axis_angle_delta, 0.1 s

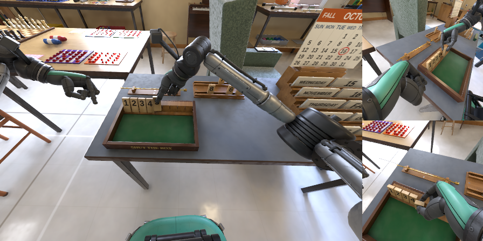R 580 41 83, -28 54 -79, 94 -1 -34, 2, tips 15 33 124, 17 55 125, 6 45 63, -11 43 56, -22 42 51. L 573 272 84, -53 -48 -70, -75 65 13, 0, tips 21 -44 81, 18 -48 125, 6 -43 74, -10 -40 66, -22 -39 60. Base. Head -5 33. Camera 220 -8 386, 63 -7 -77, -8 -100 3

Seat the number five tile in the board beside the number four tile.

right position: 0.1 0.0 -0.8; rotation: 0.80 -0.60 0.01 0.1; gripper: 0.0; thumb: 0.1 1.1 -0.3; index: 0.1 -0.9 -0.4; middle: 0.0 0.0 0.0; ring: 0.0 0.0 0.0; little: 0.1 -0.1 0.0
left position: 0.0 0.0 0.0; thumb: 0.0 0.0 0.0; index: 0.0 0.0 0.0; middle: 0.0 0.0 0.0; ring: 0.0 0.0 0.0; little: 0.0 0.0 0.0
base: 0.0 0.0 0.0
